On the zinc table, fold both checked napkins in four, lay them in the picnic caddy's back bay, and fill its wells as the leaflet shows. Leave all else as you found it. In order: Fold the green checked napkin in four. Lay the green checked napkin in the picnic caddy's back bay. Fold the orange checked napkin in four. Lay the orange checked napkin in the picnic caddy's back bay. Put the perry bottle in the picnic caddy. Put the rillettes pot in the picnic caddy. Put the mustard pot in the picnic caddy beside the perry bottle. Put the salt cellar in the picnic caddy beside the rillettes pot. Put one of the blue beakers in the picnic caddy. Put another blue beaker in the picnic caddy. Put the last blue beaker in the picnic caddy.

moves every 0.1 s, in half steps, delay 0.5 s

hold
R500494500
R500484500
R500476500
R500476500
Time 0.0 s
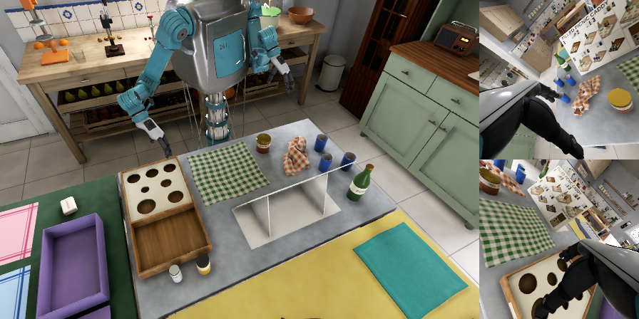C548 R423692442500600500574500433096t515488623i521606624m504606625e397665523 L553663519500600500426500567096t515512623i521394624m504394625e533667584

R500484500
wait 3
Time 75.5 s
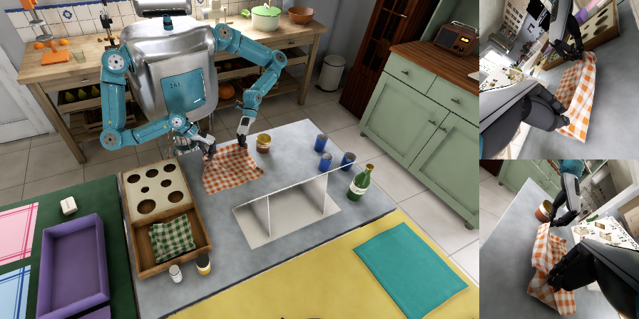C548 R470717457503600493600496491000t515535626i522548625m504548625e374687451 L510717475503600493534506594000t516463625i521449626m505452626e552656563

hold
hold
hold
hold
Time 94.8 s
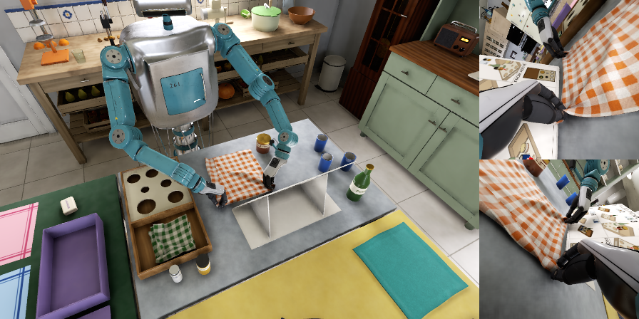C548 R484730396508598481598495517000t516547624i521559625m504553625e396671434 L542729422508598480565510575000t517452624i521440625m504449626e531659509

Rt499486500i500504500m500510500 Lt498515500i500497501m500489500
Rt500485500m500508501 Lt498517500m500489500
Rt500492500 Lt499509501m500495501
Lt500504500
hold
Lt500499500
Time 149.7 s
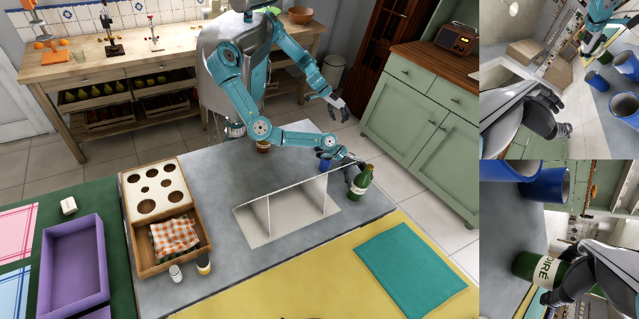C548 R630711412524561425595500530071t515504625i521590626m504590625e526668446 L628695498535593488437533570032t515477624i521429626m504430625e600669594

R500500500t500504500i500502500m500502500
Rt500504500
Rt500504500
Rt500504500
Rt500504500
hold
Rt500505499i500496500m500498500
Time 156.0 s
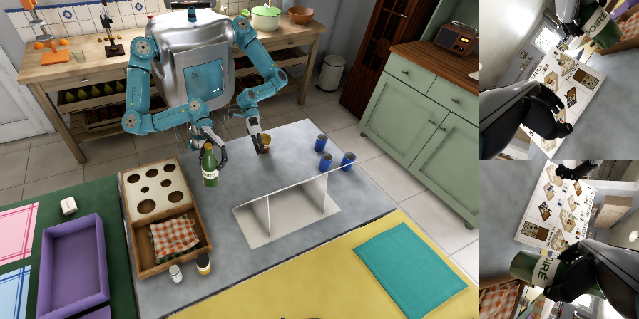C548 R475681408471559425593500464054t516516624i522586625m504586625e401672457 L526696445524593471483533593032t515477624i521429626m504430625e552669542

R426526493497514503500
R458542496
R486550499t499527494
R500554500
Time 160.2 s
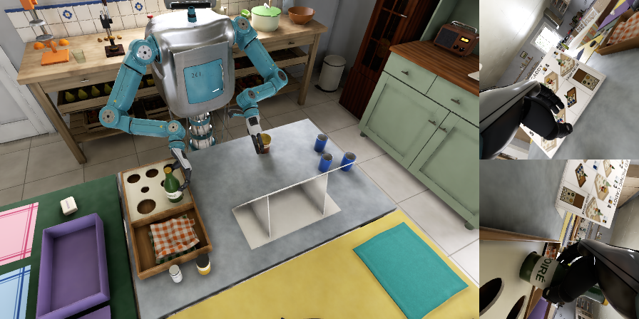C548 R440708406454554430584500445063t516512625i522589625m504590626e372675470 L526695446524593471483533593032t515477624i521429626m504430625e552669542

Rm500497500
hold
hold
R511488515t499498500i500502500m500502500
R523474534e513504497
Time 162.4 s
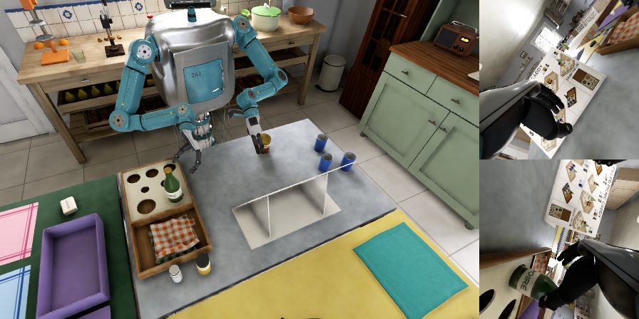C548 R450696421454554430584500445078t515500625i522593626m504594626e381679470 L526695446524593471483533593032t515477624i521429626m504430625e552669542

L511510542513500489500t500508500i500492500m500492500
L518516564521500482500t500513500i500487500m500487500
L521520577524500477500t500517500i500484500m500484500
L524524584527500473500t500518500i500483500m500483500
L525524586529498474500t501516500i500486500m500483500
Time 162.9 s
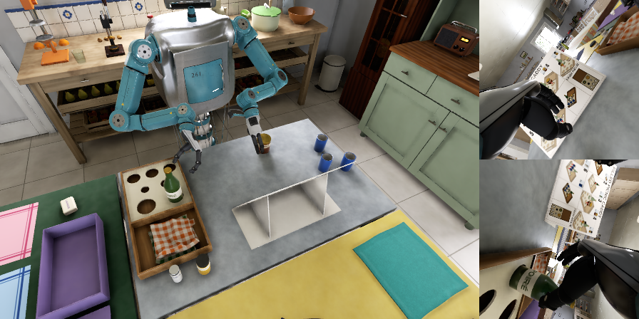C548 R450697421454554430584500445078t515500625i522593626m504594626e381679470 L526695446524593471483533593032t515477624i521429626m504430625e552669542

L525524586528498476500t500512500i500489500e521492525
L524522582526498475500t500507500
L519518566521500480500
L513514548518500486500
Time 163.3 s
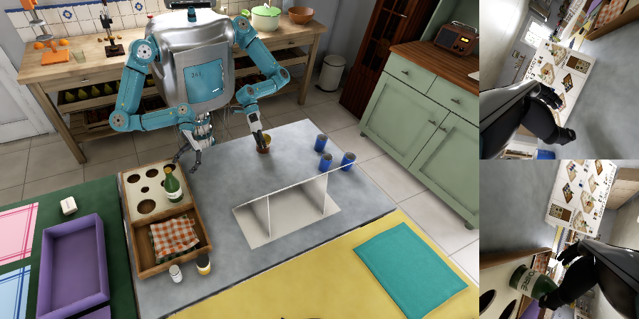C548 R450697421454554430584500445078t515500625i522593626m504594626e381679470 L531700463539591487487520597068t515494625i521411626m504411625e557669548

L508506527
L502502509
hold
hold
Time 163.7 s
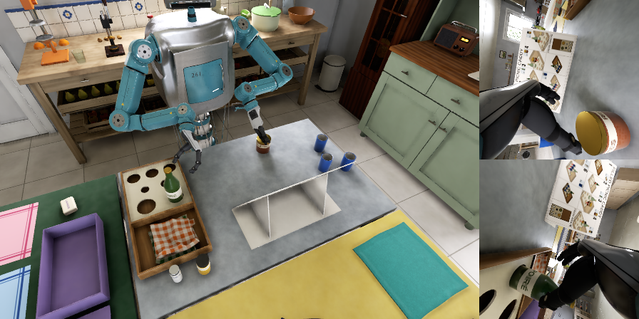C548 R450697421454554430584500445078t515500625i522593626m504594626e381679470 L536704478553585502488505599092t515507625i521400626m504400625e560668553

hold
L496516499t500497500i500504500m500504500
L492532498
L492542500t500497499
L498544500t500499500i500499500
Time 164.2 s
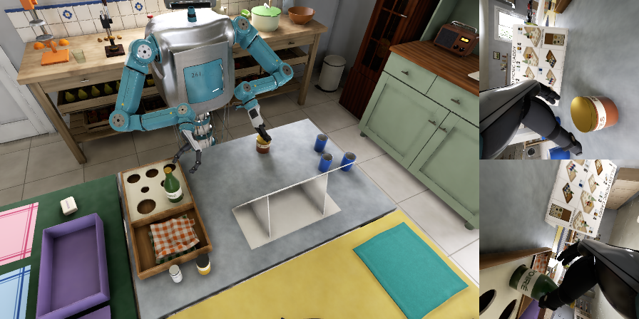C548 R450697421454554430584500445078t515500625i522593626m504594626e381679470 L538705483557582506489500599092t515507625i521400626m504400625e561668555

L500544500t500492501i500504500m500504500
L500538500t500498500i500499500m500501500
L500522500t500494500i500503500m500502500
Lt500503499i500499499m500498500
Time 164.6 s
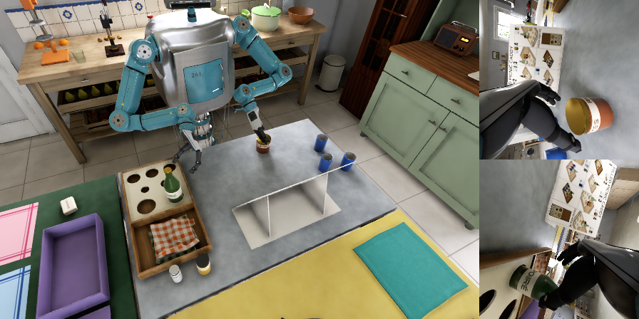C548 R450697421454554430584500445078t515500625i522593626m504594626e381679470 L537710483557582507488500599085t515504625i521404626m504404625e559670555

hold
Lt500504500
Li500499500
Lt500495500i500506500m500505500
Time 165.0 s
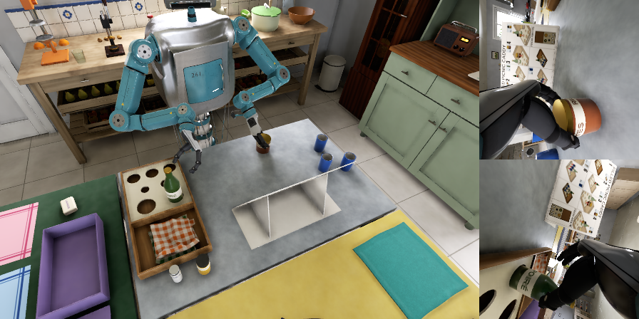C548 R450697421454554430584500445078t515500625i522593626m504594626e381679470 L537718483557582507488500599079t515499625i521405626m504406625e558673557

Lt500496500
Lt500496500m500505500
Lt500496500i500506500m500505500
Li500506500m500505500
Lt500501500i500506500m500505500
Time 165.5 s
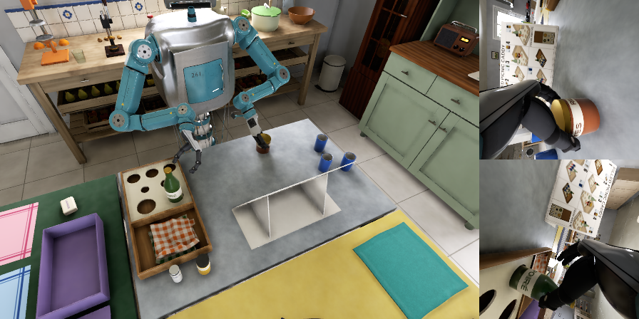C548 R450697421454554430584500445078t515500625i522593626m504594626e381679470 L537718483557582506488500599083t515503624i521405625m504404625e558673557

Li500501500m500505500
Lm500505500
Lm500501500
Lt500490500i500507500m500503499
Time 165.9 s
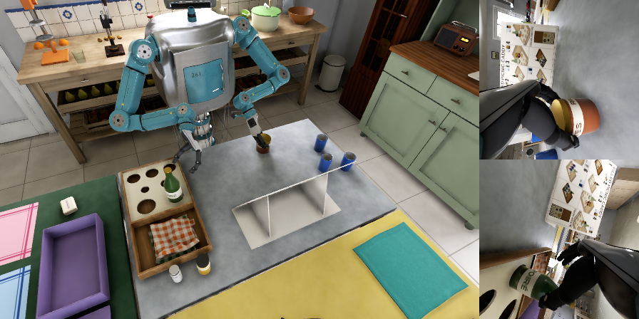C548 R450697421454554430584500445078t515500625i522593626m504594626e381679470 L537718483557582506488500599070t515498625i521413625m504411625e558673557

Lt501478500i500514499m500506499
Lt501470498i500519498m500509498
hold
Lt502471497i499520497m500511498
Li499520498
hold
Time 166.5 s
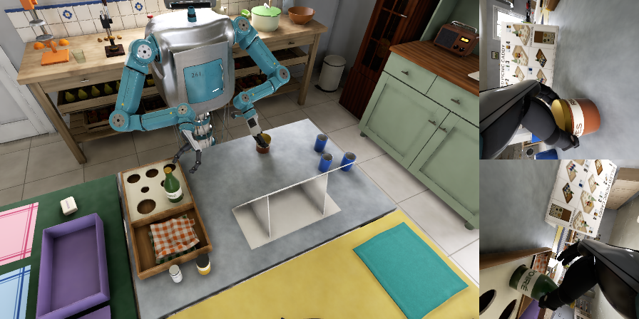C548 R450697421454554430584500445078t515500625i522593626m504594626e381679470 L537718483557582506488500599067t515498624i521416625m504416625e558673557

hold
R491494512 L500474500e507488489
R484488525 L502446499
R477482536 L516420492
R474480541 L532408485
R477482538 L559418475
R483488527 L580436465t499471497
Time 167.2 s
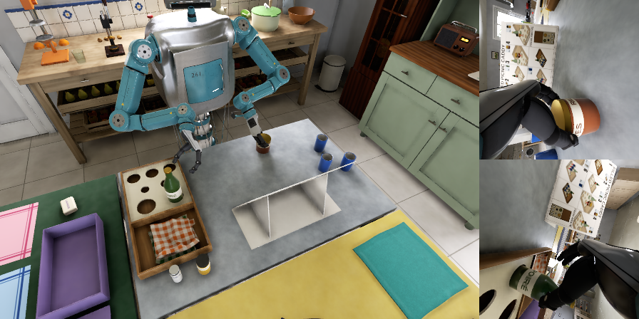C548 R450697421454554430584500445078t515500625i522593626m504594626e381679470 L537718483557582506489500599065t515496624i521416625m504417625e558673557

R491494514 L591446462e534450504
L587450463e530454503
L571460469e520464503
R500500500 L550470479
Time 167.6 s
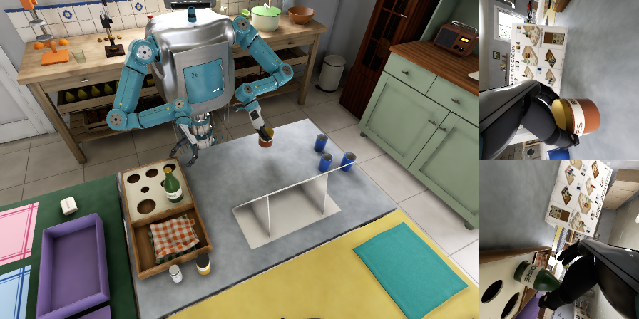C548 R446693428454554430584500445078t515500625i522593626m504594626e377679472 L540703482557582506489500599065t516496624i521416625m504417625e562667555

L527482490
hold
hold
hold
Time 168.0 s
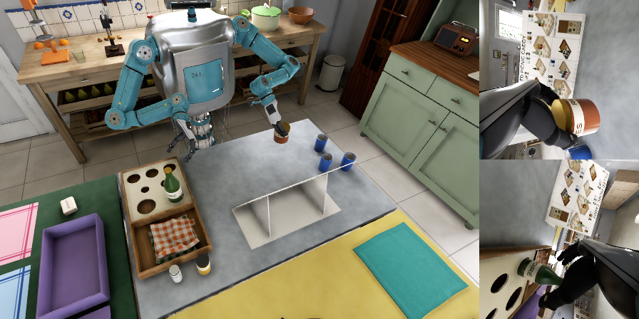C548 R443692432454554430584500445078t515500625i522593626m504594626e375679473 L558692474557582507488500599065t515496624i521417625m504417625e569657555

B501500498
B503497491
B506494480
L499498498500500498500 B510491469
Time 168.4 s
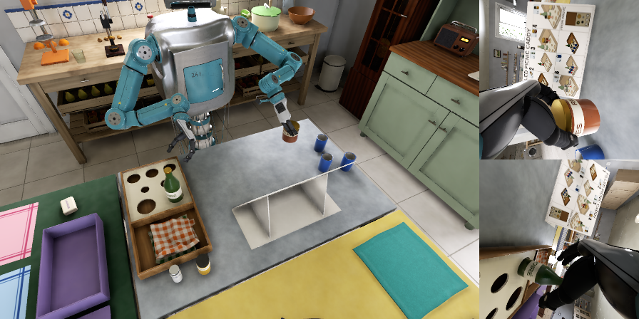C548 R443692432454554430584501445078t515500625i522593626m504594626e375679473 L565688471557582506488500599065t515496624i521417625m504417625e570654556

B513488459
B515485451
B516482443
L496498499 B518480436
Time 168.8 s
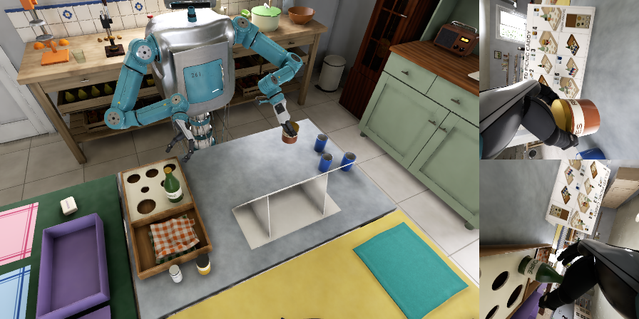C548 R440691430452554431582500443078t515500625i522593626m504594626e373679473 L562688467557582505491500600065t515497624i521417625m504417625e570654550

B520479430
B522477427
B522476424
B522476422
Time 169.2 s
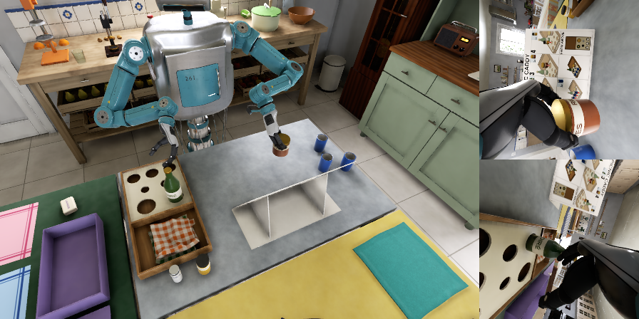C548 R419692424442554439573501431078t515500625i522593626m504594626e359679476 L545688442557582496506500600065t515497624i521417625m504417625e565654524

B522476422
Lm501509499 B522477425
B521478428
B520479432
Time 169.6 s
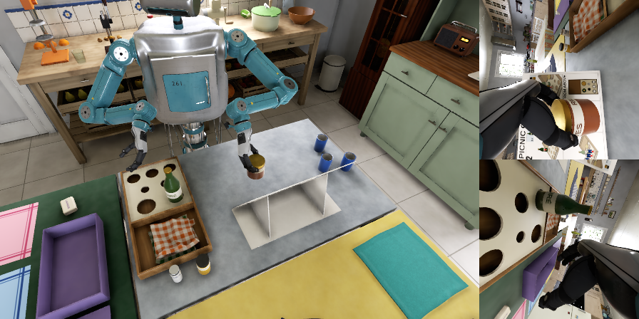C548 R385692421430554454556501417078t515500625i522593626m504594626e338679485 L513688409555582484528500596065t515497624i521417625m504417625e550654485

B518481438
B516483445
B514486453
B511489462
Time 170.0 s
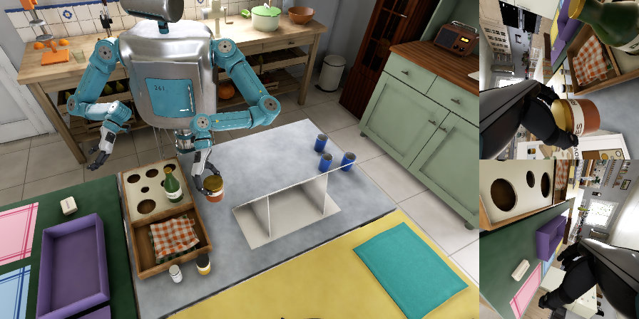C548 R355692424422555469537500407078t515500625i522593626m504594626e324679495 L477688387551582473547500588065t515496624i521417625m504417625e532654457

B508492472
B505494482
B503497492
hold
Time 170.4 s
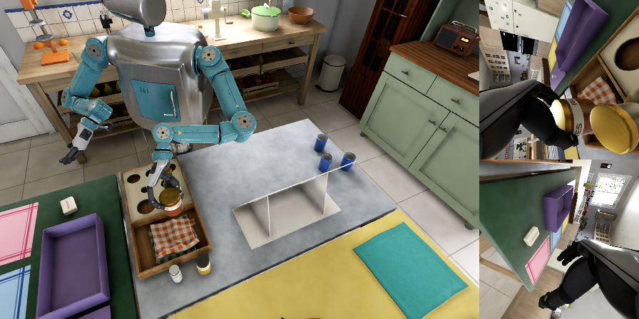C548 R328692433418555484520500402078t515500625i522593626m504594626e311679509 L442688374545582464563500578065t515496624i521416625m504417625e508654432

hold
hold
hold
hold
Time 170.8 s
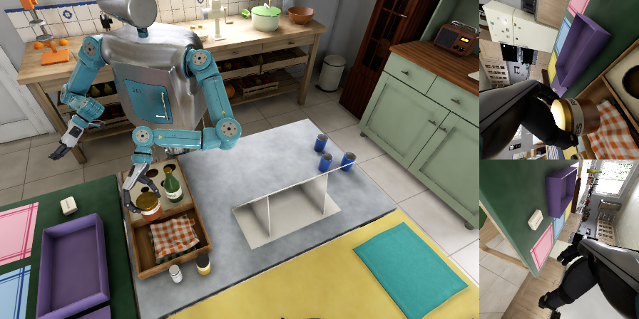C548 R318692438417554490512500401078t515500625i522593626m504594626e306679516 L426688371542582460569500573065t515496624i521416625m504417625e495654421

hold
hold
L487498520500496500500
L472498539500492500500
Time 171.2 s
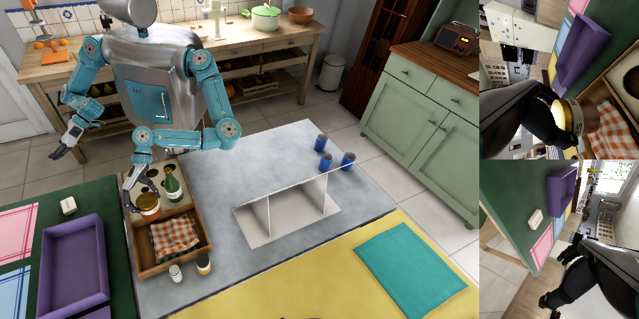C548 R318692438417554490512500401078t515500625i522593626m504594626e306679516 L427688371542582460569500573065t515496624i521416625m504417625e495654421

L457498560500488500500
L448498574500484500500
L444502579500482500500
L448508574500484500500
L466526550500490500500
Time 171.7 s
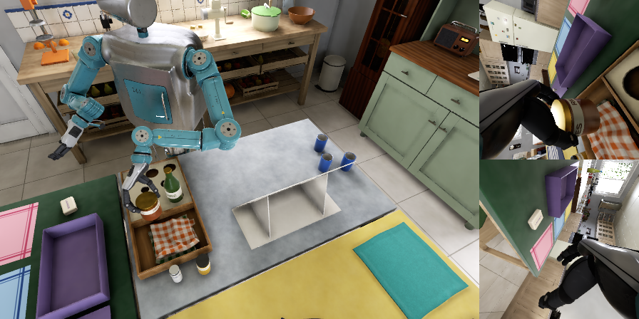C548 R318692438417554490512501401078t515500625i522593626m504594626e306679516 L425688373542582461567500574065t515496624i521416625m504417625e492656420

L485546521e481520512
L497554505500498498500t502471497m500510498e500516510
L500554502e504516511
L500550500
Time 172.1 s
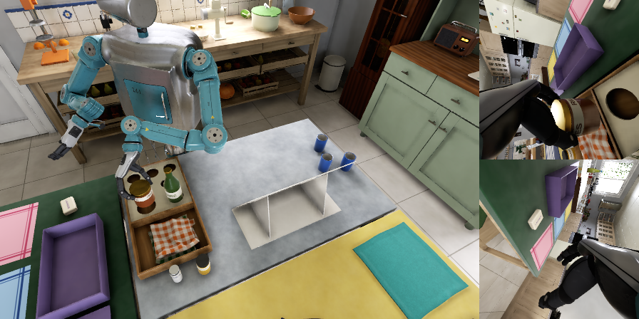C548 R318692438417554490512501401078t515500625i522593626m504594626e306679516 L416688386546582466560500580065t515496624i521416626m504417625e480660420

L500542500
L500524500
hold
L500500500
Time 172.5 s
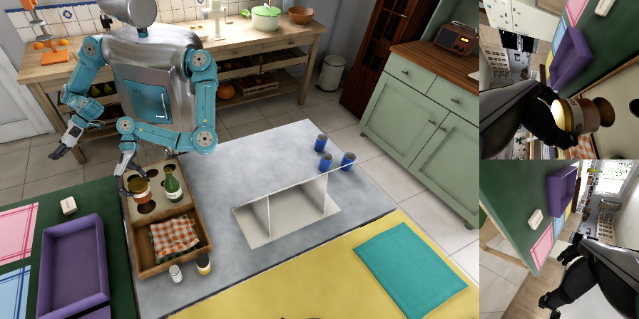C548 R318692438417554490512501401078t515500625i522593626m504594626e306679516 L412698393548582468555500583065t515496624i521416626m504417625e474666423

hold
hold
hold
L502498492
